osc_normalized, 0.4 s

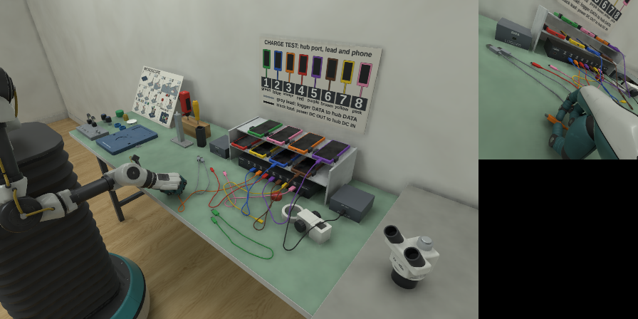R 409 -336 754, 31 5 -95, 83 -51 24, 0, tips 19 38 105, 19 57 109, 6 45 63, -10 43 56, -22 42 51. Base. Camera -79 -1121 1442, 62 58 -52, 66 -75 -4

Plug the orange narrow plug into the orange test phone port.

[0.000, 0.000, 0.000, 0.000, 0.000, 0.000, 0.97, -0.007, -0.108, 0.046, -0.024, 0.132, 0.095, 0.000, 0.000, 0.000, 0.000, 0.000, 0.000, 0.000, 0.000, 0.000, 0.000, 0.000, 0.000]
